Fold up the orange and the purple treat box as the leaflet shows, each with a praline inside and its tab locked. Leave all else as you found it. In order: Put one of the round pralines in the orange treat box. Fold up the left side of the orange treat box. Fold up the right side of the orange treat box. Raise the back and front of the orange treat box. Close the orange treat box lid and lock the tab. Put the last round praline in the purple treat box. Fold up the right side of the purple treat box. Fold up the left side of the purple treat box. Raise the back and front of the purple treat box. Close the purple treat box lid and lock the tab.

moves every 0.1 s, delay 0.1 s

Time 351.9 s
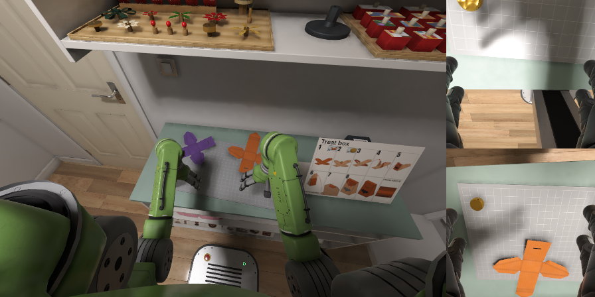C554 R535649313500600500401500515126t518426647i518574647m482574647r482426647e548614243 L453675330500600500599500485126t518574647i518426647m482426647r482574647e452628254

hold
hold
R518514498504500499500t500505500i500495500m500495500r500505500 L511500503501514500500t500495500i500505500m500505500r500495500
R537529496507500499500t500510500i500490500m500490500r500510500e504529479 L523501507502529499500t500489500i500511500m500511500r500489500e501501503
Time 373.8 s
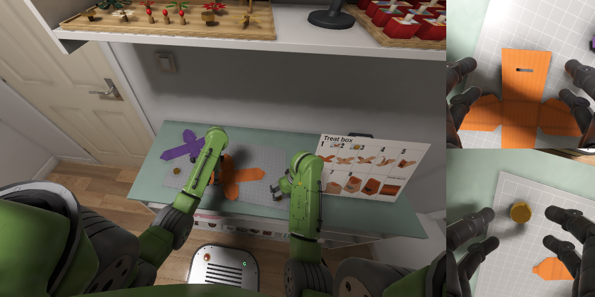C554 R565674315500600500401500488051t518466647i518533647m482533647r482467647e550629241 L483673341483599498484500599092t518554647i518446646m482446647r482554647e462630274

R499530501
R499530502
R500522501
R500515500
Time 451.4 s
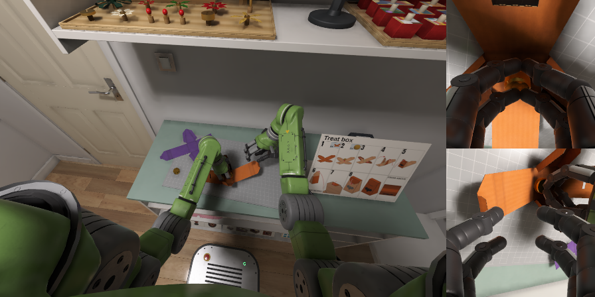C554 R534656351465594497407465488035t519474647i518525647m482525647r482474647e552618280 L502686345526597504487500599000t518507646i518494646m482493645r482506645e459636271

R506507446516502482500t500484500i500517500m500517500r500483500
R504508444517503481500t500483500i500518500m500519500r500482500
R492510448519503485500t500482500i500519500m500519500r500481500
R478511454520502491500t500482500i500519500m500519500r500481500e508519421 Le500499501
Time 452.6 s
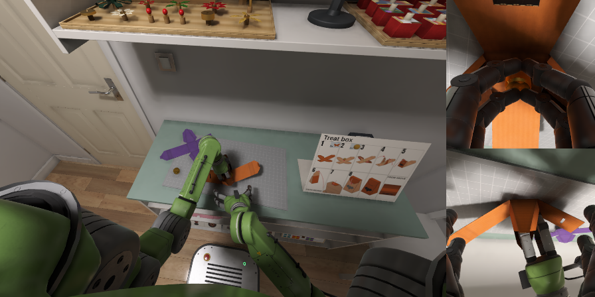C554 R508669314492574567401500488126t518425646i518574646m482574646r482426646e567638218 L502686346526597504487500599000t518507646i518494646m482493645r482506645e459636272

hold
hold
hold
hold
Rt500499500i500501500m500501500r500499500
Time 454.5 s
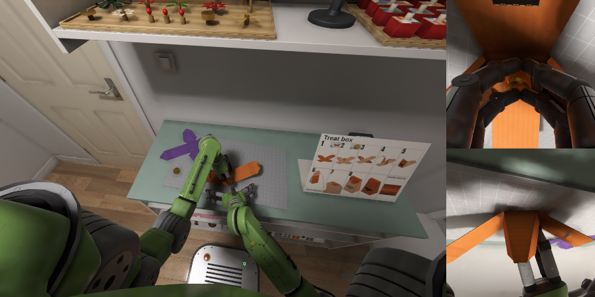C554 R507681323491573567401500487126t519399627i518602629m482602629r482397629e562641222 L502686346526597504487500599000t518507646i518494646m482493645r482506645e459636272

R498515514
R498508510
R499503509501501500500
R499501508
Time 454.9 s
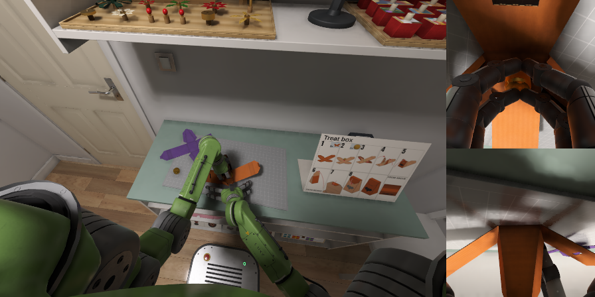C554 R506689330491573568401500487126t519399627i518602629m482602629r482397629e557643225 L502686346526597504487500599000t518507646i518494646m482493645r482506645e459636272

R499500507500500500500
R499500505
R499499505
R499499504
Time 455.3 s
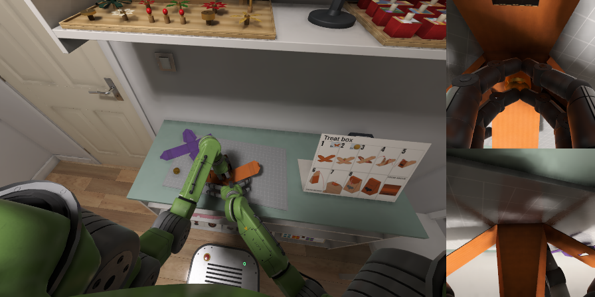C554 R505689333491573568401500487126t519399627i518602629m482602629r482397629e555643228 L502686346526597504487500599000t518507646i518494646m482493645r482506645e459636272

R499499503
hold
hold
hold
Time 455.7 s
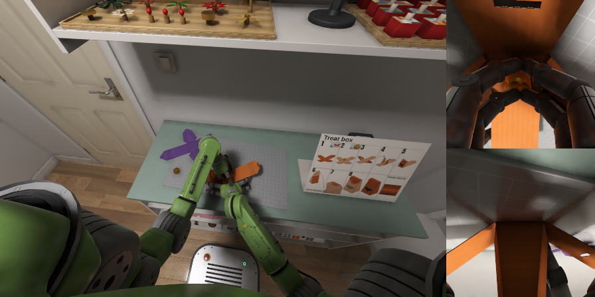C554 R505689335491573568401500487126t519399627i518602629m482603629r482397628e554643229 L502686346526597504487500599000t518507646i518494646m482493645r482506645e459636272

R500499500t500505503i500495503m500494503r500506503
Rt500510508i500489507m500488507r500512507
R500498500t500512510i500488508m500487508r500513508
R500498498t500511509i500488507m500488508r500513508
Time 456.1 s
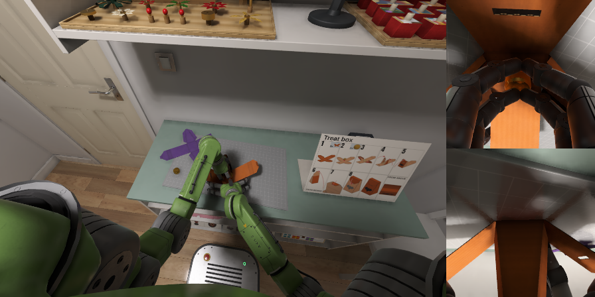C554 R505689335491573568401500488126t519406632i518595633m482595633r482405633e554643229 L502686346526597504487500599000t518507646i518494646m482493645r482506645e459636272

R500498498t500511508i500490506m500489507r500512508
R500498498t500512508i500491506m500488508r500512508
R500498499t500512508i500488508m500488508r500511507
Rt500511507i500488507m500489506r500511506
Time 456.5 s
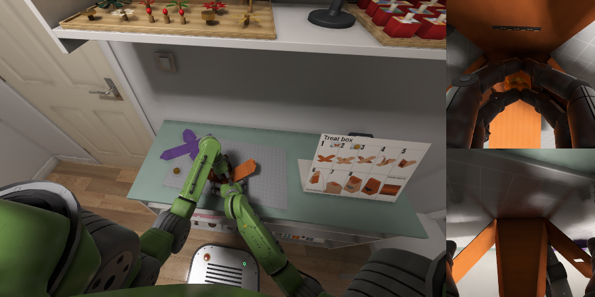C554 R505688334492573568401500488126t518417641i518584641m482582642r482419642e555643229 L502686346526597504487500599000t518507646i518494646m482493645r482506645e459636272

R499499501t500511504i500486505m500487503r500512503
Rt500512502i500485503m500499500r500511502
R500500502r500511500
R500500502t501506501i500488501r500497500 Li500503499
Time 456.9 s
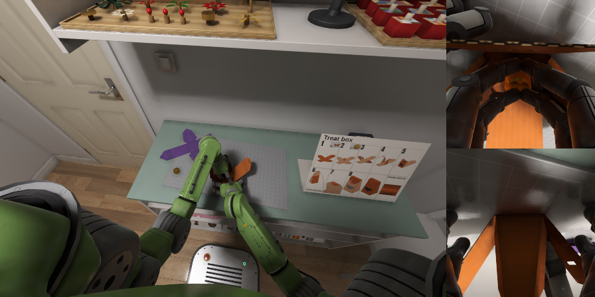C554 R505687335491573568401500487126t518428646i518572645m482572646r482432647e554643229 L502686346526597504487500599000t518507646i518494646m482493645r482506645e460636272

R500500501t501504501i500486501
R500500501t501507501i500486501m500502500
R500500502t500511500i500493500
R500500502t500510500i500493501
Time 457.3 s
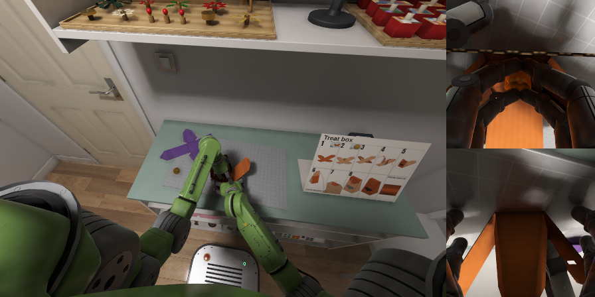C554 R505686336491573568401500487109t518434647i518559646m482577645r482428646e554643230 L502686346526597504487500599000t518507646i518494646m482493645r482506645e459636272

R500499502t500508500
R500499503t500506500m500499500
R499499503t500498501m500493503r500504501
R499498502i500492501m500487505r500510503 Li500503498
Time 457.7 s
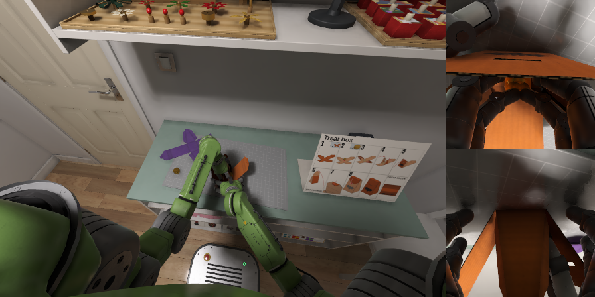C554 R505686337491573568401500487095t518444647i518555647m482578645r482428646e553643230 L502686346526597504487500599000t518507646i518494646m482493645r482506645e460636272

R500498502t500501502i500487501m500482506r500515504
R500498503t500505501i500486500m500484504r500514503
Rt500506501i500489500m500488502r500511502 Lm500503500
R499499502t500505500i500492499m500491500r500508500
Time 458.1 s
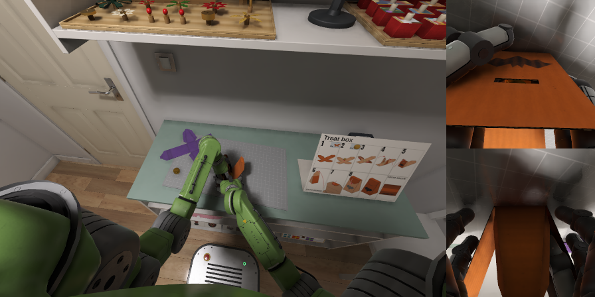C554 R505686338491573568401500487081t518445648i518542647m482560651r482442650e553643231 L502686346526597504487500599000t518507646i518494646m482493645r482506645e460636272

R499499503t500506499i500494499m500493499r500507499
R500499503t500506499i500494499m500493499r500507499 Li500504499m500503499r500497499
Rt500507499i500492499m500493499r500507499 Lt500497499r500496499
Rt500495499i500518500m500503496r500496497 Lt500495498i500507497m500506498r500493498
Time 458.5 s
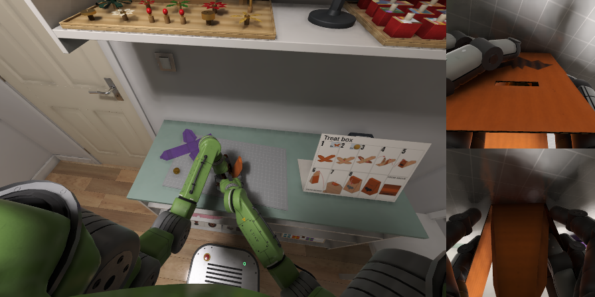C554 R505685339491573568401500487070t518452648i518538647m482550650r482451649e552643232 L502686346526597504487500599000t518507646i518494646m482494645r482507645e460636272

Ri500522499m500505495 Lt500491496i500512494m500511495r500488495
Ri500522499m500507496r500493498 Lt500491496i500513494m500512495r500487495
Ri500507499m500503499 Li500513494m500512495
Ri500499500 Lt500491497r500487495
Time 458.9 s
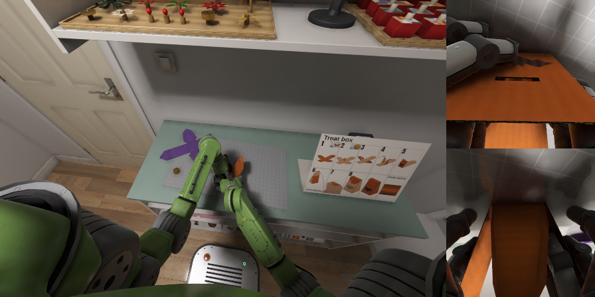C554 R505685339491573568401500488095t518446647i518558646m482554646r482447647e552643232 L502686346526597504487500599000t518506646i518494646m482494645r482506645e459636272

Ri500496500 Li500514495m500513495
Lt500491496i500514494
Lt500491496
Lt500490496m500514494r500486494
Lt500497499i500505498m500504499r500495499
Lr500496499
L498498498t500497498i500505498r500496498
L493476496t500497498m500504498r500496498
L488452496499499500500t500497498i500505498m500504498
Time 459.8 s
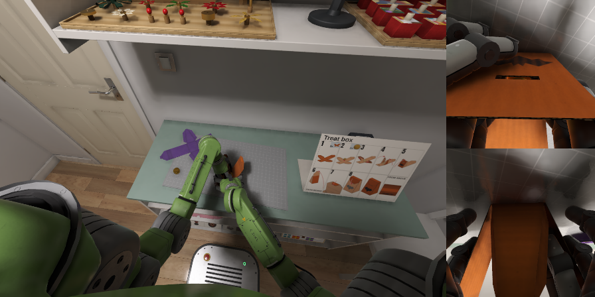C554 R505685339491573568401500488092t518446647i518555646m482555646r482446647e552643232 L502685346526597504487500599000t518506647i518494647m482494647r482506647e459636272

L486442499498495501500t500494497i500510496m500509496r500491496
L486446503497489502500t500490495i500514493m500513493r500487493
L490463511495478504500t500490496r500487494
L494480518492469505500m500513494r500487494
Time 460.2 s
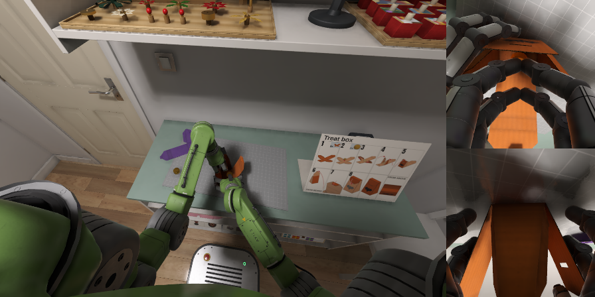C554 R505685339491573568401500488092t518446647i518555646m482555646r482446647e552643232 L497664346525597504479501598000t518506646i518495647m482494646r482506646e459629274

L497490523492466506500r500487494e509483524
L498494525494465506500i500514493e509486523
L502497525497464504500t500497499i500505498m500504499r500495499e509489520
L504500525499464503500r500496498e509492518
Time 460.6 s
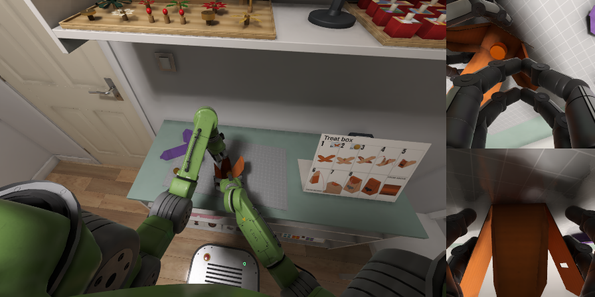C554 R505686339491573568401500488092t518446647i518555646m482555646r482446647e552643232 L494659355515599503435507576000t518506646i518495646m482495646r482506646e462621284

L505504526500464503500t500497498i500504498m500504498r500496498e510493518
L507505528501464503500t500497498e511492519
Re500500500 L507505529502464504500e512492521
L507508528502465503500m500504498
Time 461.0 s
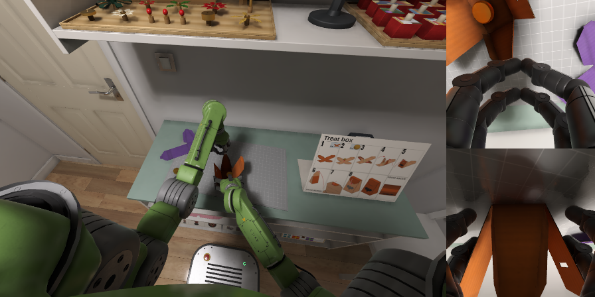C554 R505685339491573568401500488092t518446647i518555646m482555646r482446647e552643232 L497660367507600507405504531000t518506646i518494647m482494646r482506646e467617293

L507521524502473502500
L506533518502482502500
L504532510502490501500r500496498
L502525503t500497498i500504498
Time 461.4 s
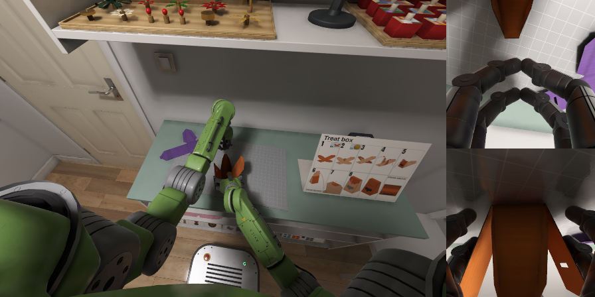C554 R505685339491573568401500488092t518446647i518555646m482555646r482446647e552643232 L499669378499600509400500490000t518506646i518494647m482494646r482506646e471614301

L502517493m500504498
L502509485
L502499483499501499500t500498499
L502490484497501499500
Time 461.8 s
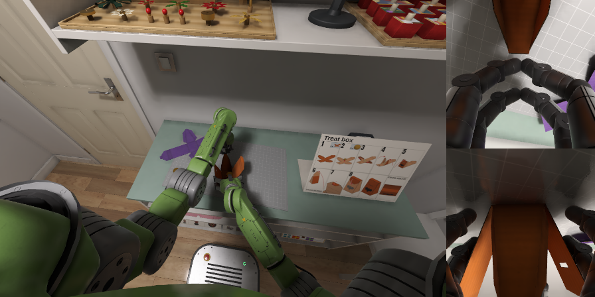C554 R505685339491573568401500488092t518446647i518555646m482555646r482446647e552643231 L500677376498599510401500487000t518507646i518494646m482494646r482506646e471618298

L502487483494500499500
L502488482493500499500
L501493488
hold
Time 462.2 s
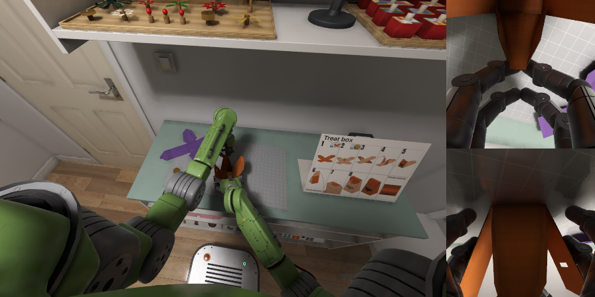C554 R505685339491573568401500488092t518446647i518555646m482555646r482446647e552643232 L501673369500600504401500488000t518507646i518494646m482494646r482506646e471617296

L500499499
Lm500503499
Rt500502500i500496500m500496500r500503500 L500499498499500500500r500497499
Rt500507500i500491500m500491500r500508500 L501497492496500500500
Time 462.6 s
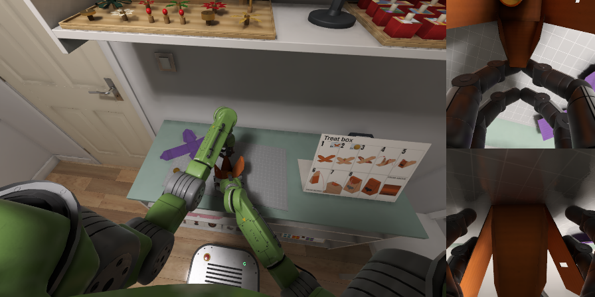C554 R505685339491573568401500488092t518446647i518555646m482555646r482446647e552643232 L501672368500600502401500488000t518507646i518494646m482494646r482506646e471616296

R500499500t500511500i500487500m500487500r500512500 L502496486493500499500m500503498
Ri500487501m500487501r500512500 L502497485491500499500
Rt500506500i500487501m500487501r500512500 L501498487490500499500
Rt500504500i500488500m500498500r500512500 L500500491490500499500t500495498i500507497m500507497r500493497
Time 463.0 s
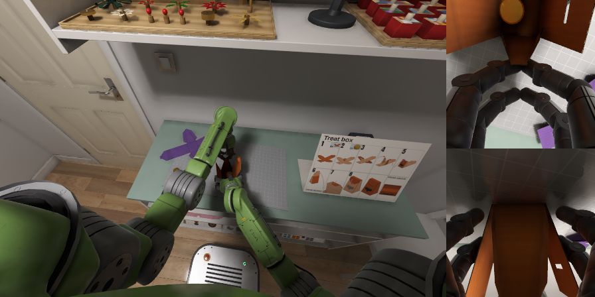C554 R505685339491573568401500488071t518456647i518543646m482544646r482455647e552643232 L502671363501600493401500488000t518507646i518494646m482493646r482507646e471614297

Rt500505500i500489500m500503500r500498500 L500500494491500499500t500491496i500512494m500512495r500488494
Rt500508500i500499500 L500500496493500499500t500493497i500510495m500510496r500490495
Rt500512500i500502500 L500500497495500499500t500492497i500512495m500511496r500489496
Rt500505499i500491498m500490499r500512499 L500500498499500500500t500490496i500514494m500514494r500487494
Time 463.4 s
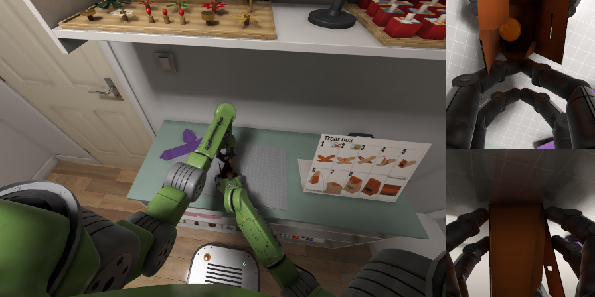C554 R505685339491573568401500488057t518460647i518533647m482542647r482459647e552643232 L502671360502598480401500488000t518506646i518494646m482494645r482506646e472610301

Rt500507498i500477494m500479497r500523496 L500500498502500500500t500492497i500512495m500512495r500489495
Rt500510497i500468491m500473495r500529494 L500500499501500500500i500511495m500510495r500490495
Rt500514497i500476493r500520495 L500501499498500500500m500510496
Rm500490497r500515496 L500500499500500500500t500490496i500514493m500513494r500487494
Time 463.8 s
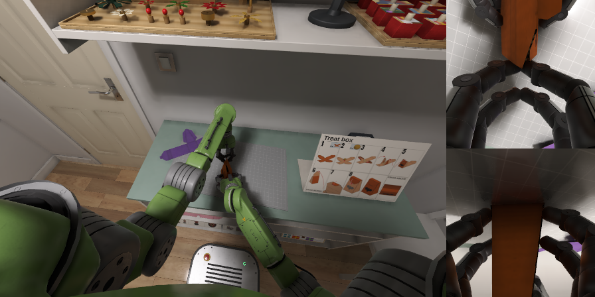C554 R505685339491573568401500488049t518465646i518529646m482526645r482471645e552643232 L502672360502598480401500488000t518506646i518494646m482494646r482506646e472610301

Rm500491498 L500499499502500500500t500489495i500516492m500515493r500484493
L500498499501500500500t500487494i500519491m500518491r500482491
L499498499498500500500t500486493i500521489m500520490r500480490
L499499499499500500500t500485492i500523487m500522488r500478488
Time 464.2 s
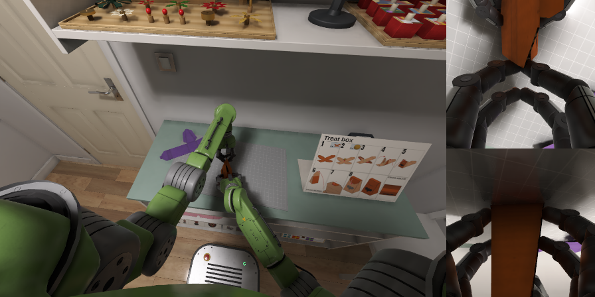C554 R505685339491573568401500488048t518465646i518529646m482526645r482471645e552643232 L502672360502598480401500488000t518505646i518494646m482495646r482505646e472610301

L500500499502500500500t500487493i500519489m500518490r500481490
L500499499501500500500t500495497i500509496m500508496r500492496
L500499499498500500500t500498498i500504498m500503498r500497498
Lt500498498
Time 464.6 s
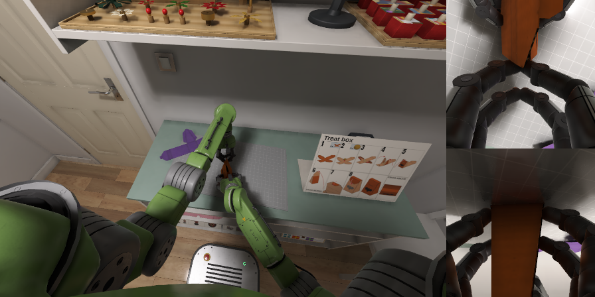C554 R505685339491573568401500488048t518465646i518529646m482526645r482471645e552643232 L502671360502598480401500488000t518505646i518494646m482495646r482505646e472610301

Li500504498m500503498
Lt500498499i500504498
hold
L500497500m500503499r500497499
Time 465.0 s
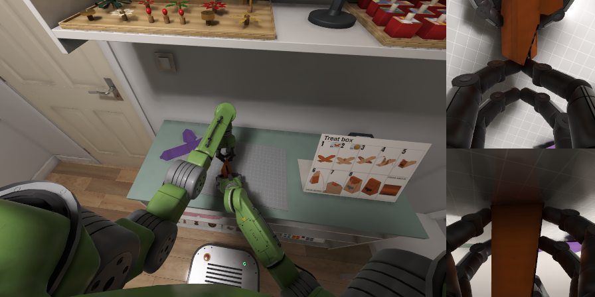C554 R505685339491573568401500488048t518465646i518529646m482526645r482471645e552643232 L502671360502598478401500488000t518507646i518494646m482493646r482506646e472609302

L504490507506500500500t500504500i500496500m500496500r500504500
L511481514512500501500t500517501i500483501m500484501r500517501
L520476507512500502500t500522501i500475501m500476501r500525501
L528474494510500502500t500520500i500478501m500479501
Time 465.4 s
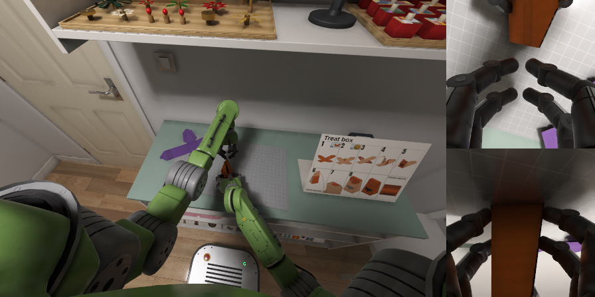C554 R505685339491573568401500488048t518465646i518529646m482526645r482471645e552643232 L506666364502599489401500488015t518517647i518486647m482486646r482515646e473609301

L530476483508500501500i500487500e511501482
L526480476506500500500t500504500r500504500e508503480
L516489471503500500500i500499499e502506479
L508496468t500499500m500500499e498506479
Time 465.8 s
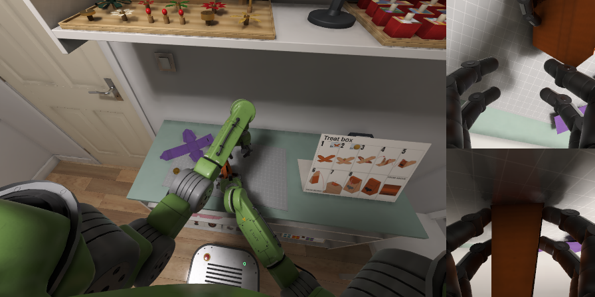C554 R505686339491573568401500488048t518465646i518529646m482526645r482471645e552643232 L517657357500600500401500488047t518532647i518469647m482469647r482531647e477609294

Re500499500 L503500472m500501500e496504481
L502500479
L500501489t500499500i500501500m500501500r500499499
R499499500 L500500496
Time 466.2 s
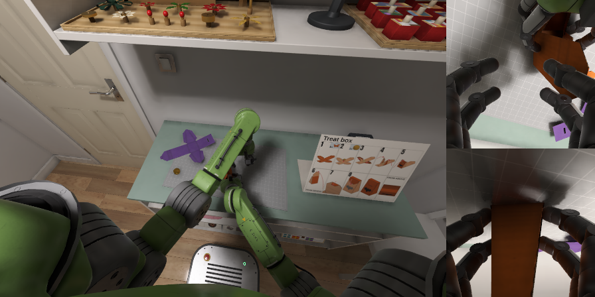C554 R505686339491573568401500488048t518465646i518529646m482526645r482471645e552643232 L519657347501600501401501488046t518531646i518469646m482469647r482531647e476612285

Lr500499500
Rm500490497
L498499500
L490496500
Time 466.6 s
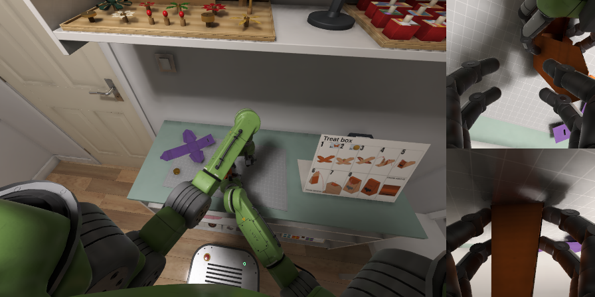C554 R504686339491573568401500488048t518465646i518529646m482526645r482471645e552643232 L519658346500600500401500488044t518530647i518470646m482470647r482530647e475612285

L481494500
L478498498
L478503497
L480507497
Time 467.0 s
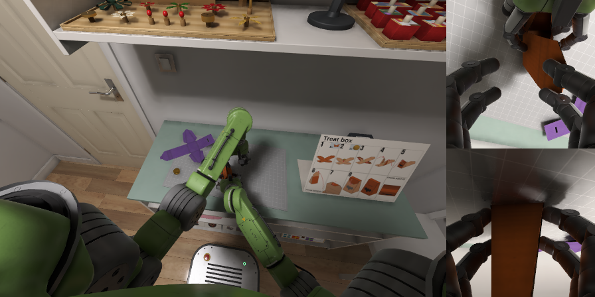C554 R505686339491573568401500487048t518465646i518529646m482525645r482471645e552643232 L511657347501600500401501488044t518530647i518470646m482470646r482530647e472612283

L482511498499500500500
L486516499497499500500
L489519500495500500500
L494519501495500500500r500501500
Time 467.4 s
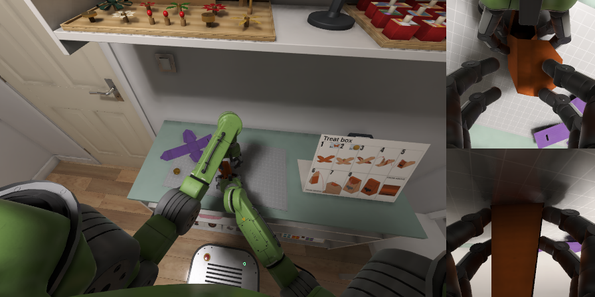C554 R505686339491573568401500487048t518465646i518529646m482525645r482471645e552643232 L504662346501600497401500487044t518530647i518470646m482470646r482529647e468615281

L498517500496500500500
L501513500497500500500
L502510500497500499500
L502506500
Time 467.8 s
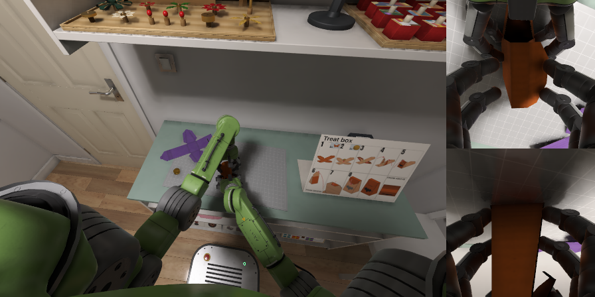C554 R505686339491573568401500488048t518465646i518529646m482525645r482471645e552643232 L504669347501600490401500487044t518530647i518470646m482470646r482530647e468617284

L502505499500500500500
L503503499
L503502499
L502502499
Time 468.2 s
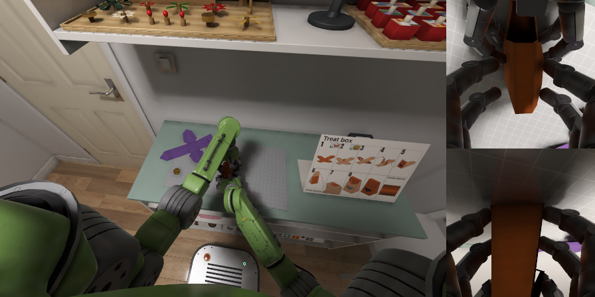C554 R505686339491573568401500488048t518465646i518529646m482525645r482471645e552643232 L505671347501599490401500487044t518530647i518470646m482470646r482530647e469617285

L502502500
L503501500
Ri500479495r500515497 L502501499
hold
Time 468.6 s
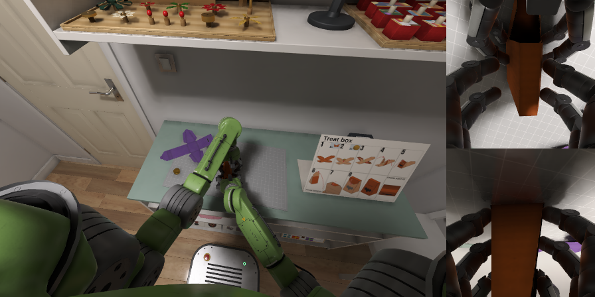C554 R505686339491573568401500488048t518465646i518529646m482525645r482471645e552643232 L506672347501599490401500487044t518530647i518470646m482470646r482531647e470617285

L501500499
hold
Lr500499499
Lt500497500i500503500m500503500
L499499499t500492500i500508500m500508500r500499500
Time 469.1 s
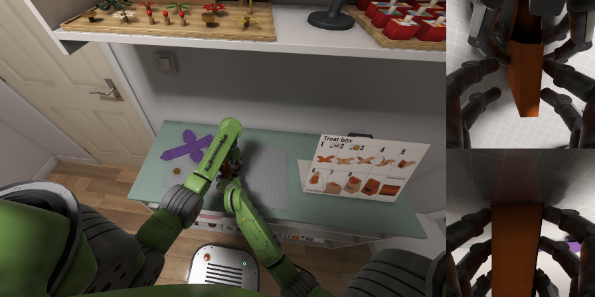C554 R505686339491573568401500488048t518465646i518529646m482525645r482471646e552643232 L506673347501599490401500487044t518530647i518470646m482470646r482531646e470618285

L498498499t500497500i500512500m500512500r500500501
L497499499t500501500i500511500m500511500r500501500
L497499499t500497499i500502499m500502499r500495499
L497499498t500490498i500505498m500505498r500488498
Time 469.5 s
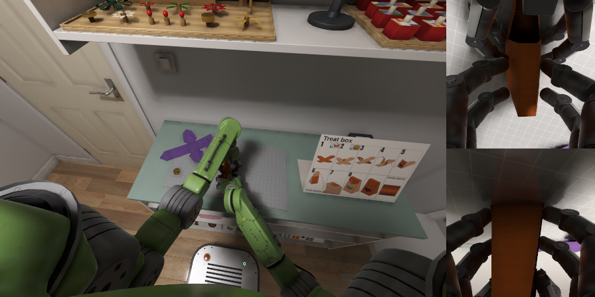C554 R505686339491573568401500488048t518465646i518529646m482525645r482471646e552643232 L505672347501599490401500487031t518528647i518481647m482481647r482531647e469618285

L497499498i500503498m500503498
L498500499i500504499m500504499r500492499
Lt500495499i500505499m500506499r500494499
L499499499m500506498
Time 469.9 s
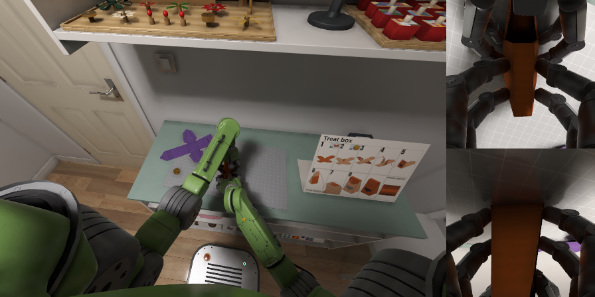C554 R505686339491573568401500488048t518465646i518529646m482525645r482471646e552643232 L504672347501599490401500487023t518521646i518482645m482481646r482523646e469618285

hold
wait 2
R500500500t500507499i500489498m500494499r500508499
R500500501t500499500i500499500m500499500r500501500
R500499500i500501500m500501500r500499500
